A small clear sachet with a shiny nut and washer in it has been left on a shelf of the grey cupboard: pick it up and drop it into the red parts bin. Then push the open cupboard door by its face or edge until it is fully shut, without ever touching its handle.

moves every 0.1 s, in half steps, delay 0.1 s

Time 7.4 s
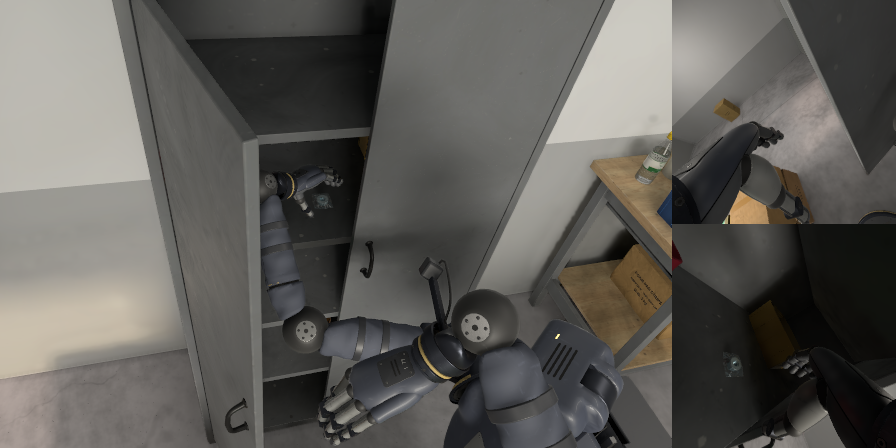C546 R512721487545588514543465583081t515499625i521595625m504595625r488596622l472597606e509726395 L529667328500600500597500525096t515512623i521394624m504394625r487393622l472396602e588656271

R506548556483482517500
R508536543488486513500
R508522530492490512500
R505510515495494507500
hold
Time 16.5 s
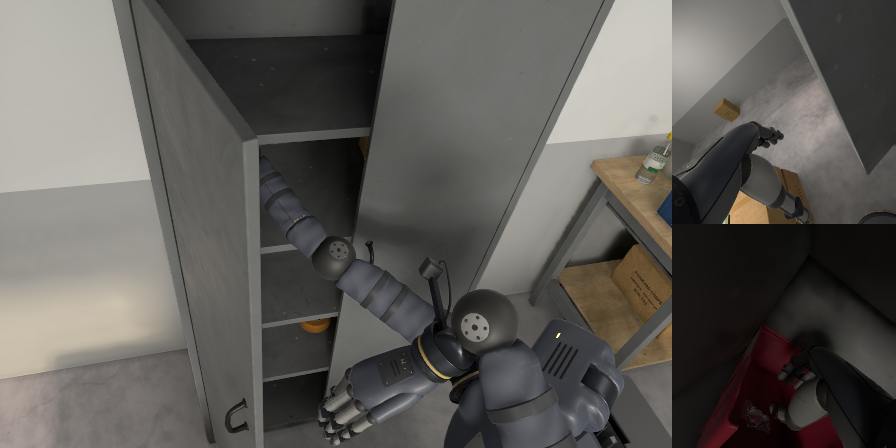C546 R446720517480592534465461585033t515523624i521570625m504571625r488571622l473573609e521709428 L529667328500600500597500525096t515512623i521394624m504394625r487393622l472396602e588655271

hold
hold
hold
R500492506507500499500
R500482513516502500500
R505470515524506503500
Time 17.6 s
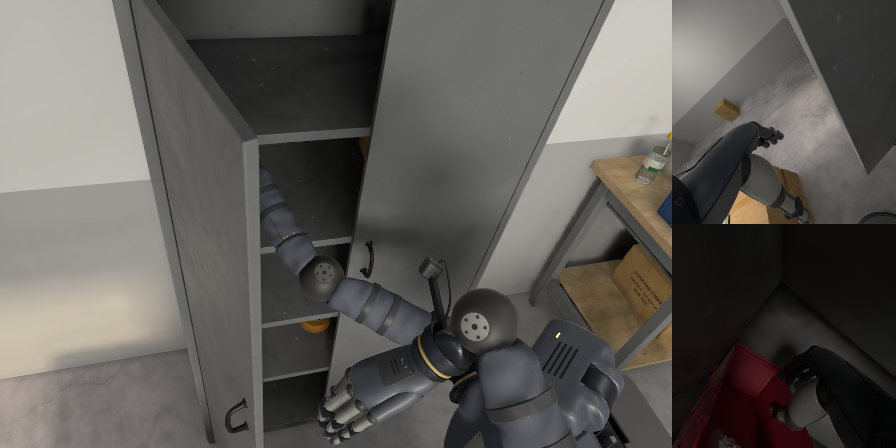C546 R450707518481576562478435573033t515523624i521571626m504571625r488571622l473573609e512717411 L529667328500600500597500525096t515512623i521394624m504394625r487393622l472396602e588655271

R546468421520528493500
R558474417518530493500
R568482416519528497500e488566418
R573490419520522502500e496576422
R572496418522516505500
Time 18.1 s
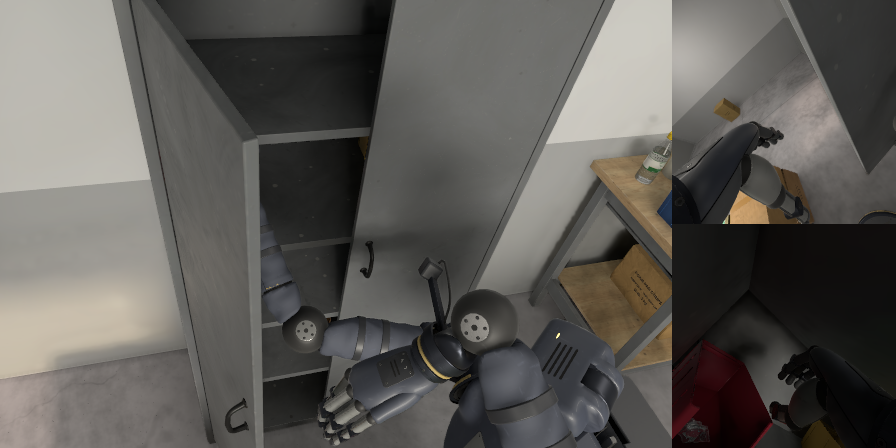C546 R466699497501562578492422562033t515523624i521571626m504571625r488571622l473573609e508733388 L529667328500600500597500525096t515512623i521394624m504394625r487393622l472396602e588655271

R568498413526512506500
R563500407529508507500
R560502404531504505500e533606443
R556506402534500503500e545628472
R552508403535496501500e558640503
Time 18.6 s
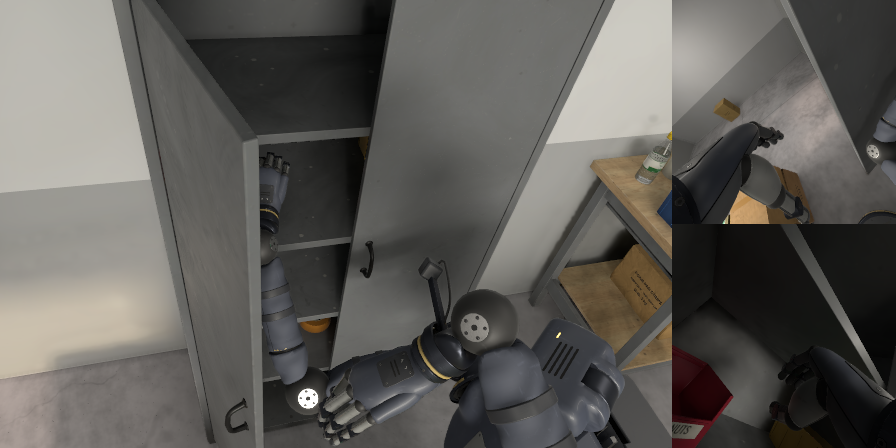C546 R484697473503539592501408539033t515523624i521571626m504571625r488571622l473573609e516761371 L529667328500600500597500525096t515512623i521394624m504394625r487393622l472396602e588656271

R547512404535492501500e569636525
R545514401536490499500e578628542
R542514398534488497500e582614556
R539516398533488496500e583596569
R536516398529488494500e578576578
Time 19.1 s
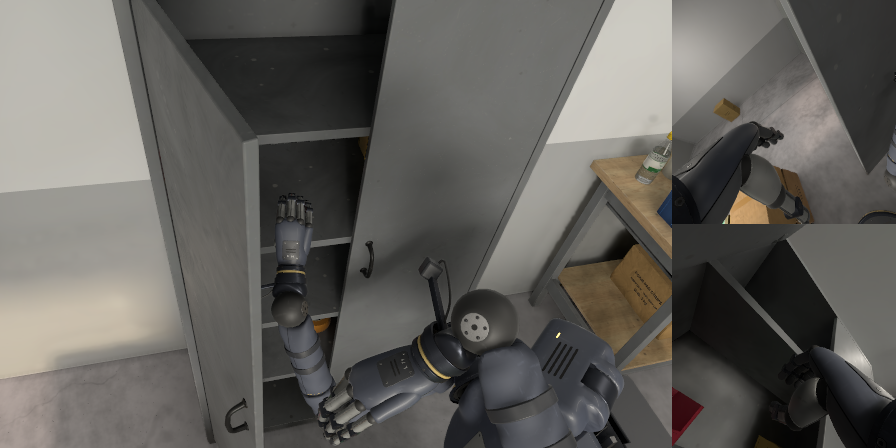C546 R496699446493507600498400507033t515523624i521571626m504571625r488571622l473573609e537794382 L529667328500600500597500525096t515512623i521394624m504394625r487393622l472396602e588655271

R534516398528486492500e570556585
R531516397526486494500e560538580
R528516397525486492500e550526552
R525514394522486492500e536518524
R523512394518486493500e527514498
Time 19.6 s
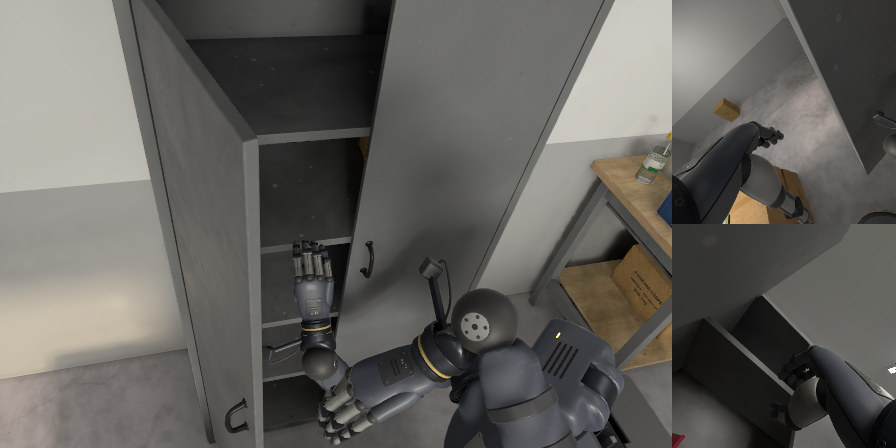C546 R504703418479483596493402482033t515523624i521571626m504571625r488571622l473573609e552804397 L529667328500600500597500525096t515512623i521394624m504394625r487393622l472396602e588656271

R518510392515488493500e512506495
R514510393513488494500e498500494
R508512393512490495500e492498478
R500512392507490496500e494498456
R494512392506492498500e490496445
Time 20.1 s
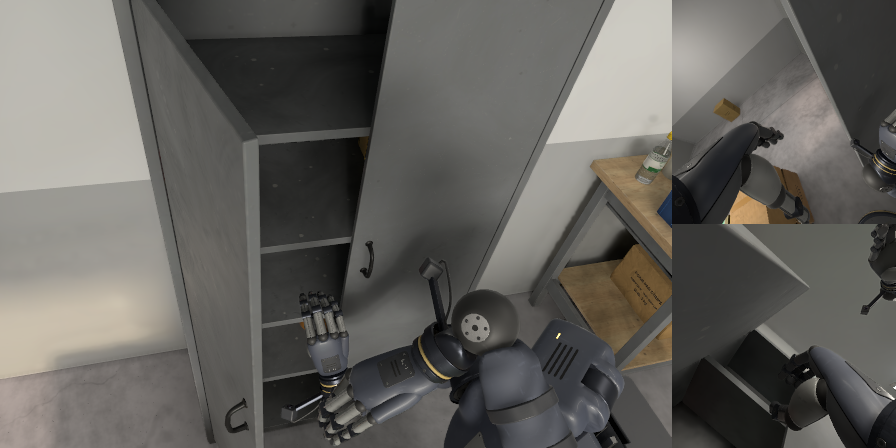C546 R508705388467473591491405469033t515523624i521571626m504571625r488571622l473573609e553805391 L529667328500600500597500525096t515512623i521394624m504394625r487393622l472396602e588655271

R490512390506494500500e486492444
R482510392504496502500e480486443
R474508396504498502500e476480441
R462506401506502500500e473476441
R449504407506504498500e458464451
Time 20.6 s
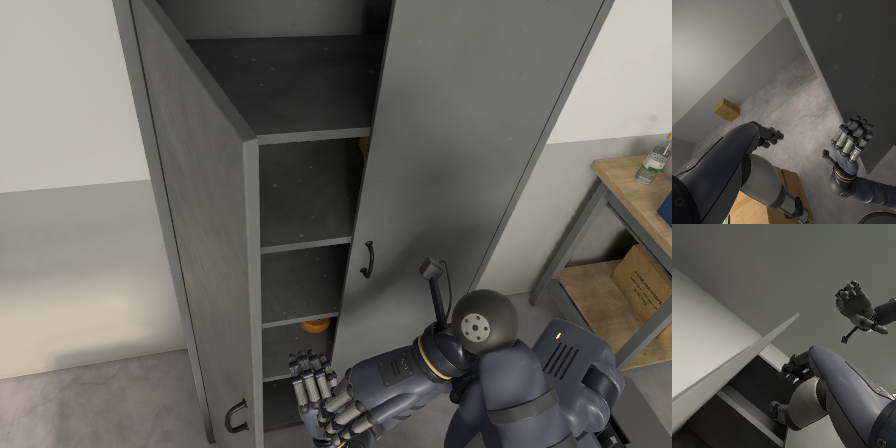C546 R503708359464469588493407465033t515523624i521571626m504571625r488571622l473573609e548800375 L529667328500600500597500525096t515512623i521394624m504394625r487393622l472396602e588656271

R429502423505506493500e443452470
R412502446504506489500e436444484
R401502482502506487500e446452496
R399502518498504488500e463466503
R412502548490500495500e473476515
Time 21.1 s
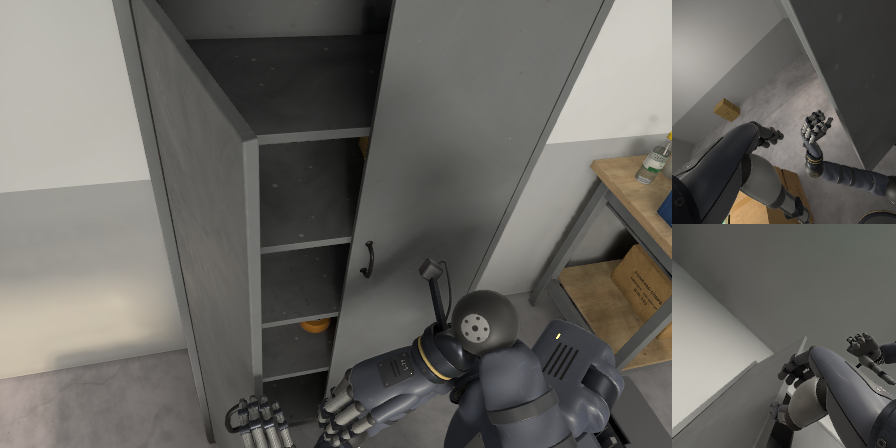C546 R481708345467469589483409462033t515523624i521571626m504571625r488571622l473573609e533788371 L529667328500600500597500525096t515512623i521394624m504394625r487393622l472396602e588656271

R431498567484498500500e478482524
R451496566487498503500
R469496550490498503500
R486498527494498502500
R497500508
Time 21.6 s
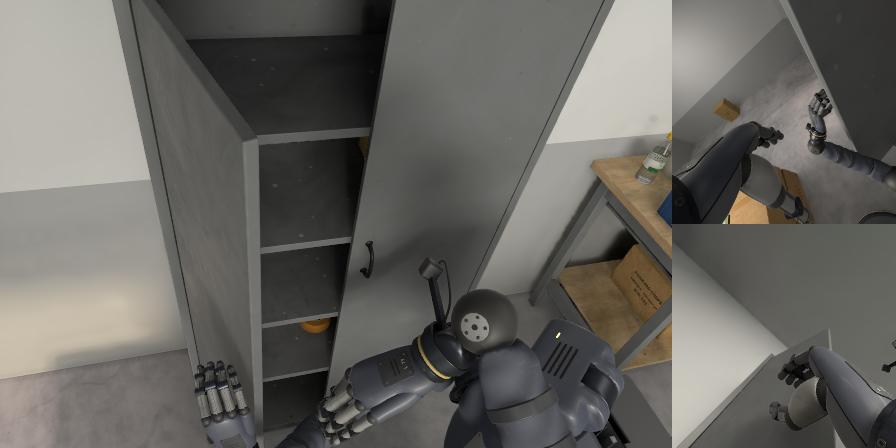C546 R467708359467478592485405472033t515523624i521571626m504571625r488571622l473573609e529785376 L529667328500600500597500525096t515512623i521394624m504394625r487393622l472396602e588655271

hold
hold
hold
hold
R510500505
R518500511498502501500
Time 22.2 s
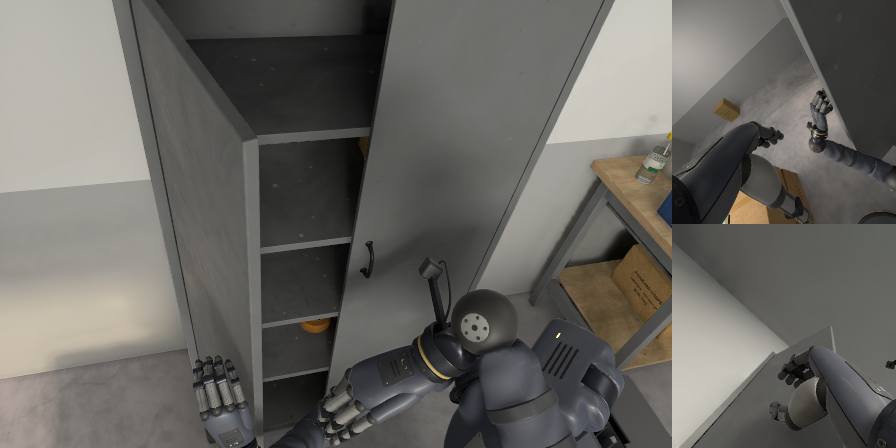C546 R467708360466478592485405472033t515523624i521571626m504571625r488571622l473573609e530785376 L529667328500600500597500525096t515512623i521394624m504394625r487393622l472396602e588655271

R519502513
R518502511
R519504513497500500500
R521504516492500499500
R530506519487500500500e510512502
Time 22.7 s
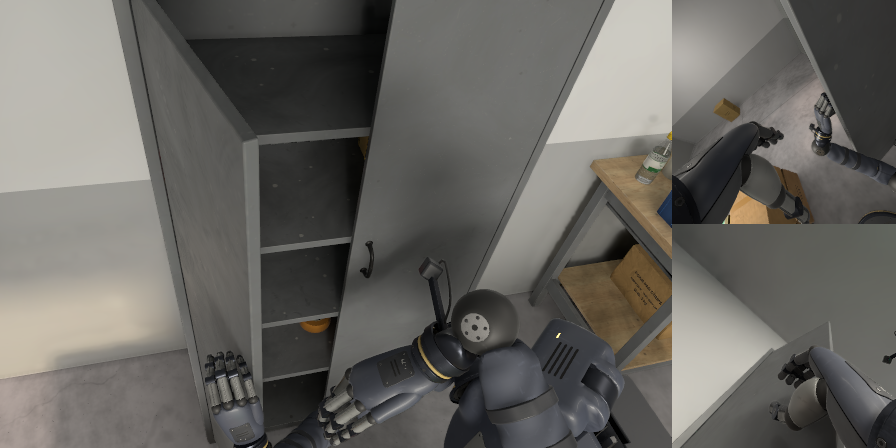C546 R472709363467480592485405474033t515523624i521571626m504571625r488571622l473574609e532788377 L529667328500600500597500525096t515512623i521394624m504394625r487393622l472396602e588655271

R538508526483498501500
R544510533480498501500
R548512541477500501500
R554514548474500501500l499499500
R559514557473500502500e525520502
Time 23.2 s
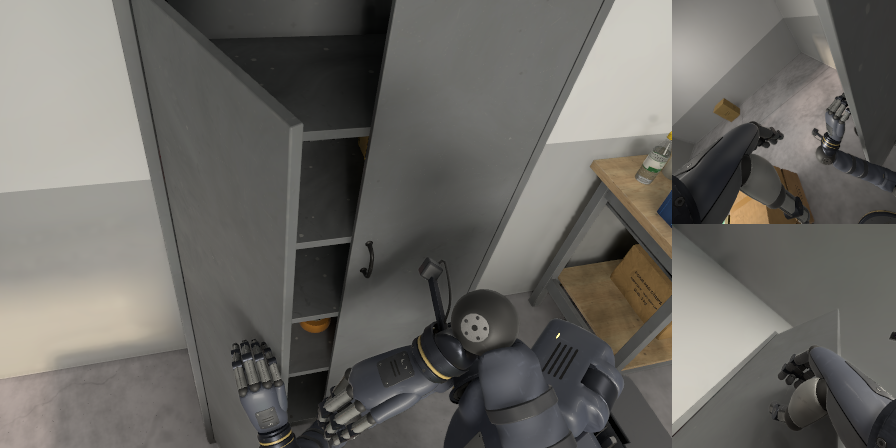C546 R483713372466497594486401492033t515523624i521571626m504571625r488571622l473574609e538794376 L529667328500600500597500525096t515512623i521394624m504394625r487393622l472396602e588656271

R560514567471500503500e511514522
R558514574470500505500e500506540
R553516578471500503500e493500553
R549512579474502504500e498502549
R545510583478504505500e506508537
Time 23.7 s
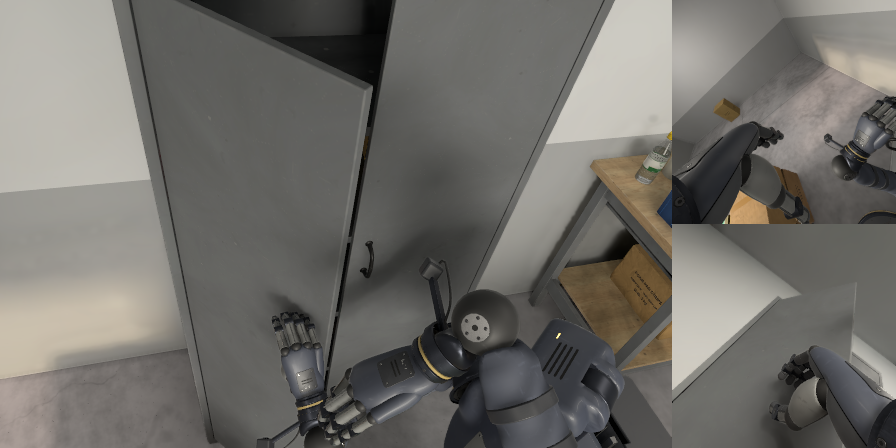C546 R498718390465520591488402517034t515523624i521571626m504571625r488571622l473573609e539796385 L529667328500600500597500525096t515512623i521394624m504394625r487393622l472396602e588655271

R497504500499500498500
R498504501
hold
hold
R500498500
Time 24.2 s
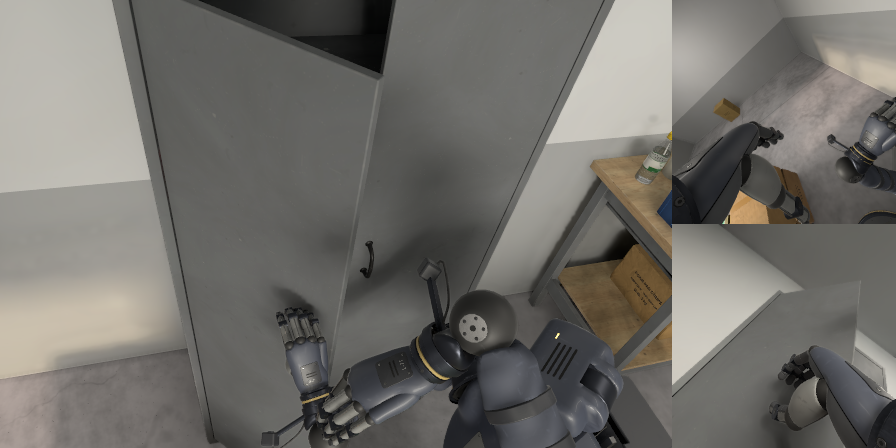C546 R498718390465521591488402517034t515523624i521571626m504571625r488571622l472573609e540796385 L529667328500600500597500525096t515512623i521394624m504394625r487393622l472396602e588655271

R499500498501498502500
R505500493503488510500
R518502484507472523500
R532504476509458532500e545532543
R533502474508458530500e548530541
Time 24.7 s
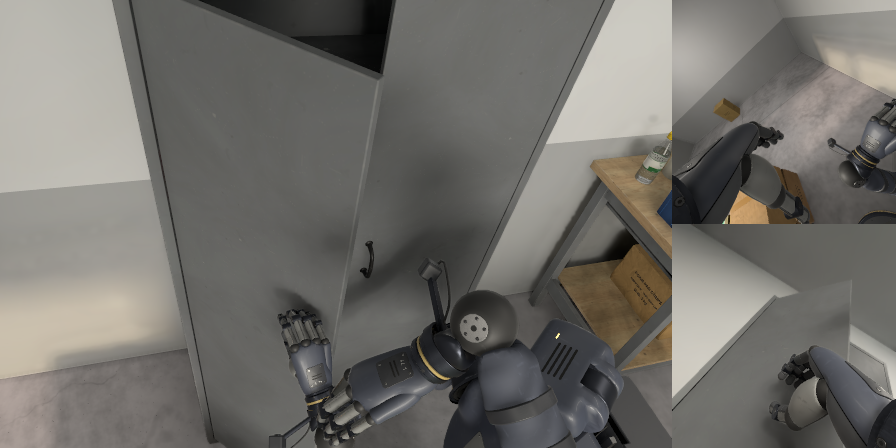C546 R500718387450512586497401513034t515523624i521571626m504571625r488571622l472573609e545800391 L529667328500600500597500525096t515512623i521394624m504394625r487393622l472396602e588655271

R523502481504470520500e532518528
hold
R500500497
R500500500500500500500
hold
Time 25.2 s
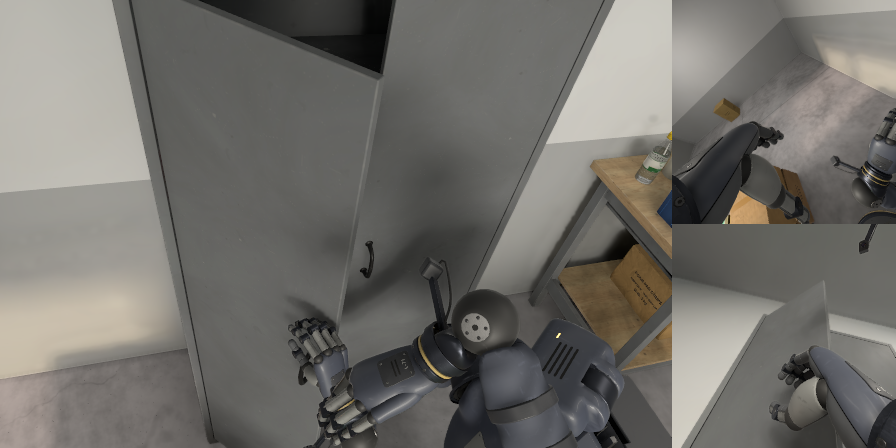C546 R503718384434503575507401510034t515523624i521571626m504571625r488571622l472573609e549803395 L529667328500600500597500525096t515512623i521394624m504394625r487393622l472396602e588655271

hold
R503500500499500498500
R506502500497500497500
R508504503497500497500
R511504507495500497500
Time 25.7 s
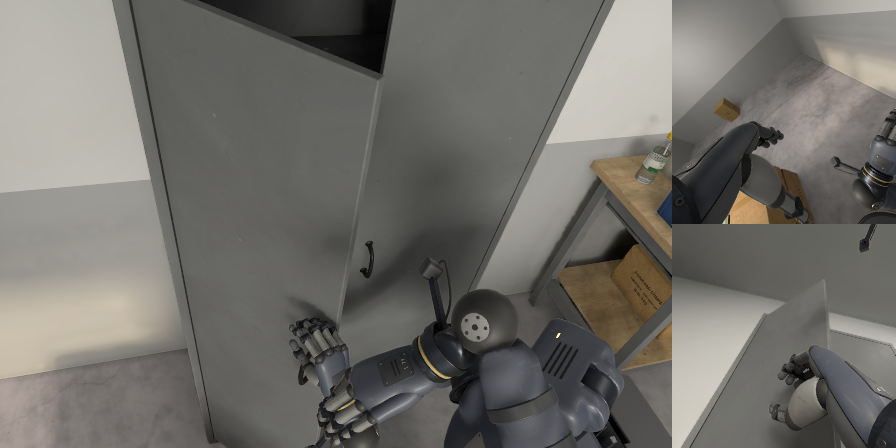C546 R504718384434505575506401512034t515523624i521571626m504571625r488571622l472573609e550803394 L529667328500600500597500525096t515512623i521394624m504394625r487393622l472396602e588655271

R511502509492502497500e495496491
R510502512488506495500e484490490
R510504518484510493500e477486485
R512504524481512493500e481488474
R516502534476516494500e486490465
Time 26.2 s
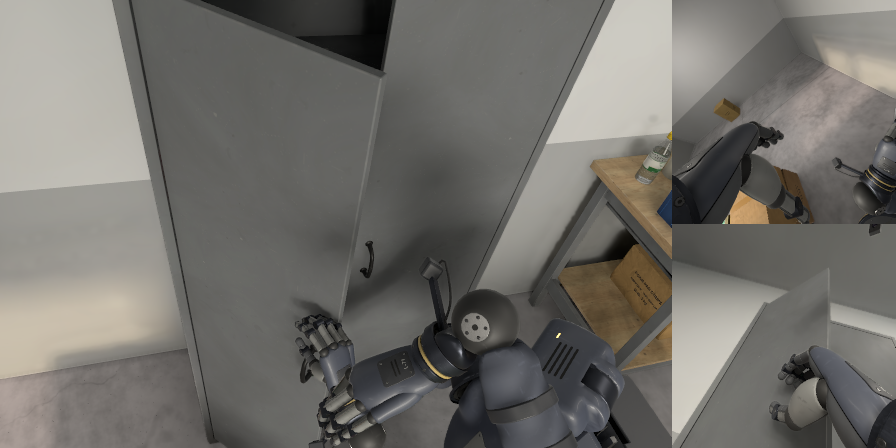C546 R507720388438516577502403522034t515523624i521571626m504571625r488571622l472573609e546801390 L529667328500600500597500525096t515512623i521394624m504394625r487393622l472396602e588655271

R521502546474518494500e486488462
R521502558472520492500e483488467
R518502571472520492500e481484477
R513502581474520494500e478482493
R509500587478520495500l500501500e475482508
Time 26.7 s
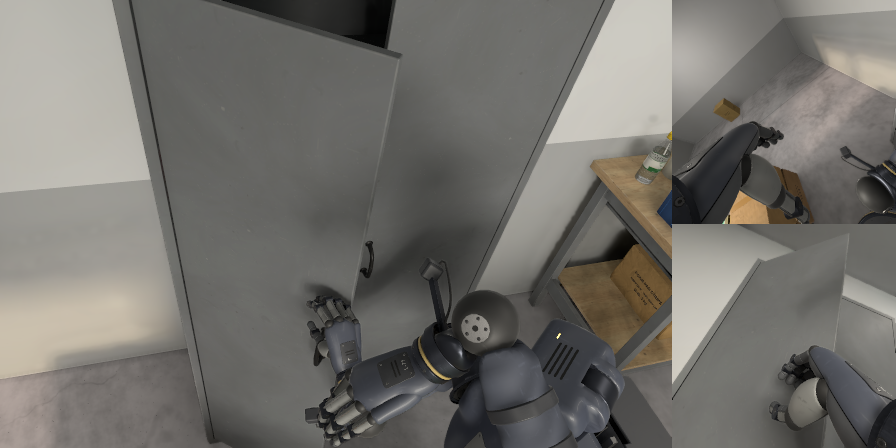C546 R513721403454540579502411546034t515523624i521571626m504571625r488571622l472573609e542797383 L529667328500600500597500525096t515512623i521394624m504394625r487393622l472396602e588655271

R501500591482518497500e476482521
R493498590485516497500e478484532
R486496588489516499500e481484540
R481496585493514501500e487488543
R474496577497512503500e493490541
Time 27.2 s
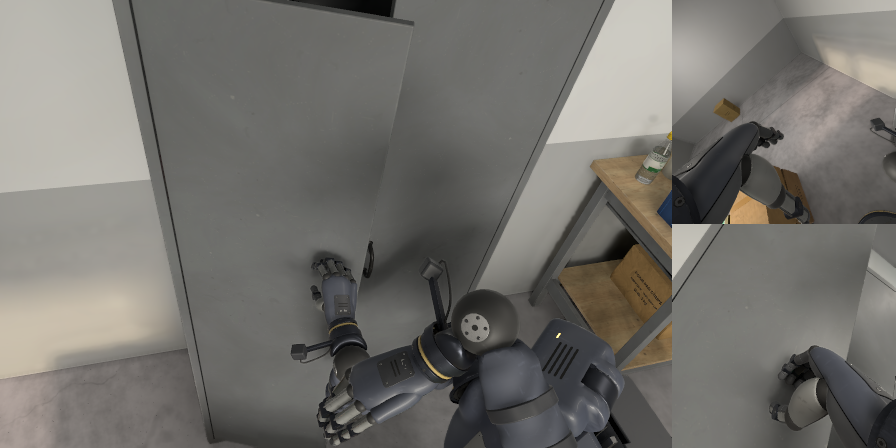C546 R512722428468553578508419558034t515523624i521571626m504571625r488571621l473574609e536793392 L529667328500600500597500525096t515512623i521394624m504394625r487393622l472396602e588655271

R472494569498510504500e494492539
R473494560500508503500e496492535
R476496552500506503500e496492529
R480496544500504503500
R486498539
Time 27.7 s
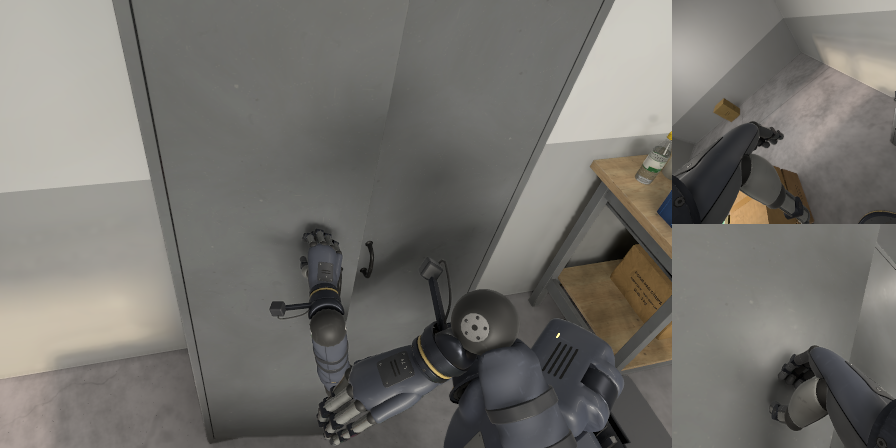C546 R505721445473555579515421559034t515523624i521571626m504571625r488571622l473574609e534791400 L529667328500600500597500525096t515512623i521394624m504394625r487393622l472396602e588656271

R490498535501502502500
R496498532
R501500528 L500500500
R501500526
R502500524
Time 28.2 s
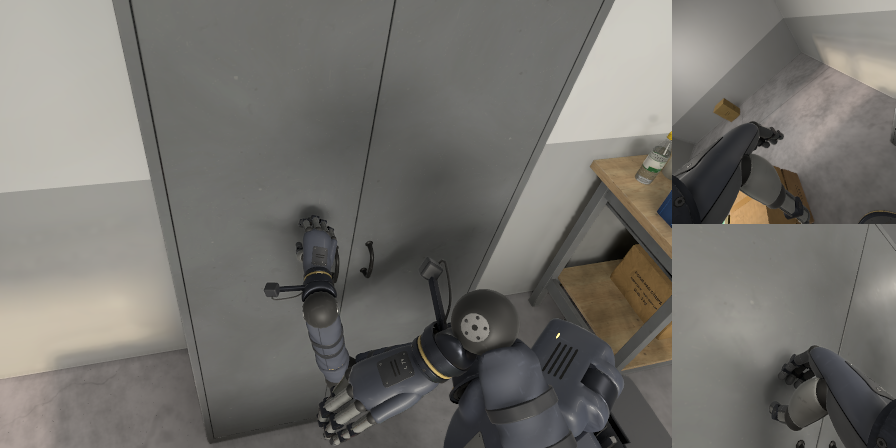C546 R503720454474554580516421559034t515523624i521571626m504571625r488571622l473574609e535791404 L529667328500600500597500525096t515512623i521394624m504394625r487393622l472396602e588656271

R504500520
R505500512
R502502509
Ri500505501
Ri500506501
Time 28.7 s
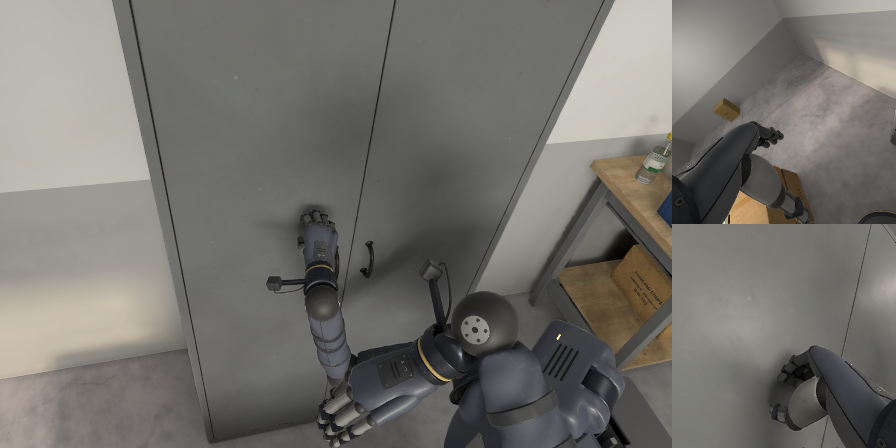C546 R504720457474554580516421559031t515523624i521567625m504570625r488571622l473574609e536791406 L529667327500600500597500525096t515512623i521394624m504394625r487393622l472396602e588656271

R500502503t500495500i500512501m500506500r500505500l500504500
R497502487t500487500i500523500m500517500r500513500l500513500
R494502468t500480500i499534498m500527499r500516501l500516499
R491500447t500475500i499542495m500524500r500521500l500519496
R487500432t500477499i499534492m500520500r500524500l500516494
R487500427i500506499l500512495e489494465
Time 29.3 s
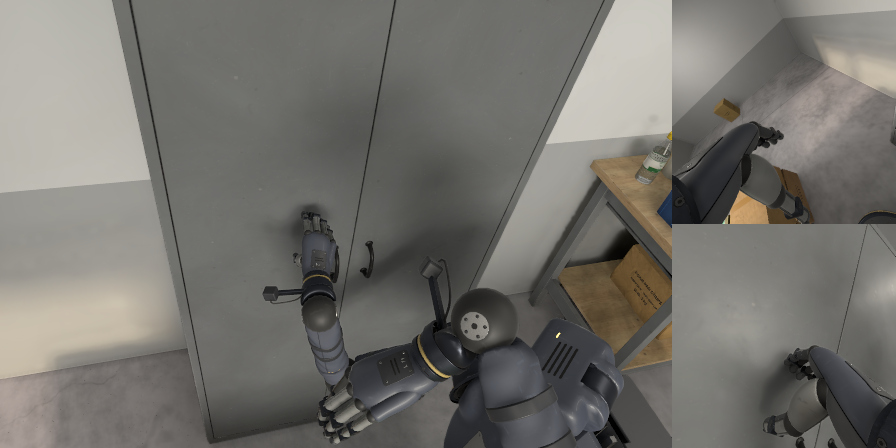C546 R502720447474554580517421559096t515494624i520613621m504601625r488597622l472598606e534791400 L529667328500600500597500525096t515512623i521394624m504394625r487393622l472396602e588656271

R488500431i501494503l499507496e490494467
R490500442i501491504e491494468
R493498458
R497500479i500498501
Rl500499501
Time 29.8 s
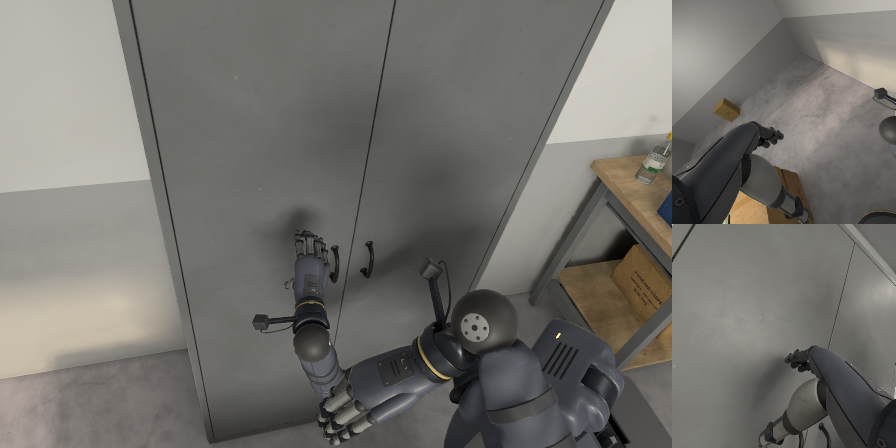C546 R500720433474554580517421559096t515488623i521607624m504606625r488606622l472605602e532790393 L529667328500600500597500525096t515512623i521394624m504394625r487393622l472396602e588655271

R500500500
Rl501500500
hold
Rl500501500
hold
hold
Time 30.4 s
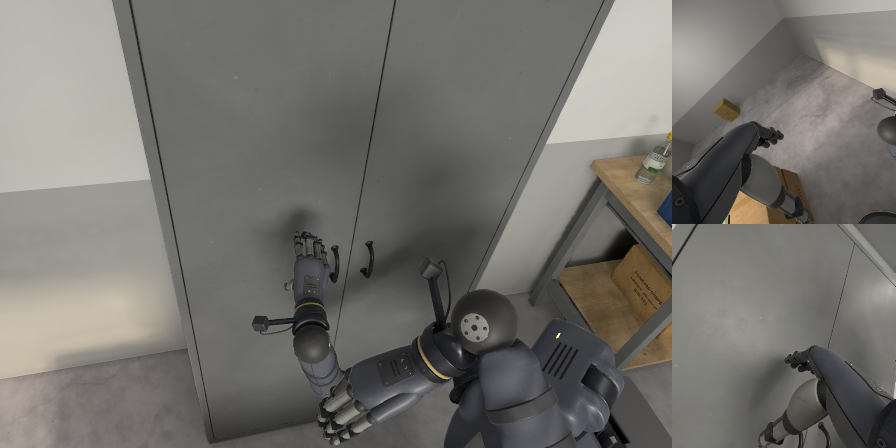C546 R500720433474554580516421559096t515488623i521606624m504606625r488606622l472604602e532789393 L529667328500600500597500525096t515512623i521394624m504394625r487393622l472396602e588655271

hold
hold
hold
hold
hold
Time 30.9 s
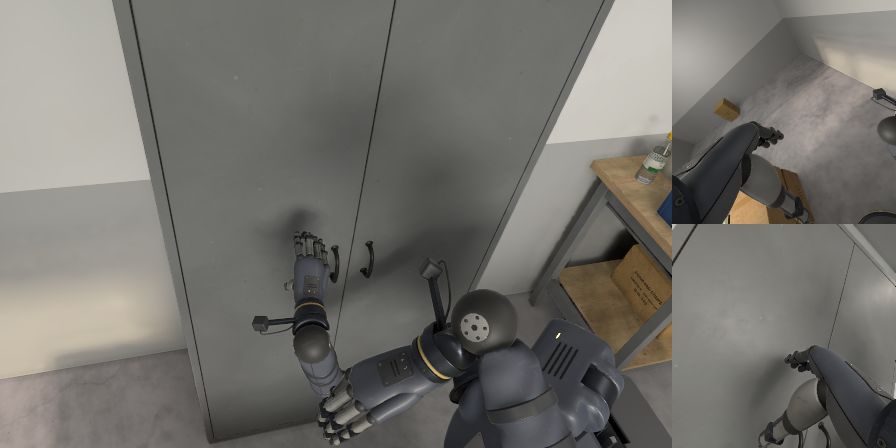C546 R500720433474554580516421559096t515488623i521606624m504606625r488606622l472605602e532789393 L529667328500600500597500525096t515512623i521394624m504394625r487393622l472396602e588655271

hold
hold
hold
hold
hold
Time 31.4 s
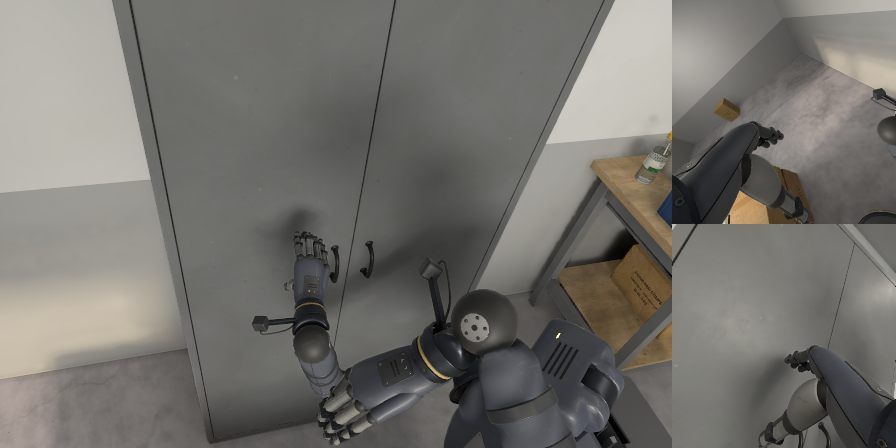C546 R500720433474554580516421559096t515488623i521606624m504606625r488606622l472605602e532789393 L529667328500600500597500525096t515512623i521394624m504394625r487393622l472396602e588655271

done
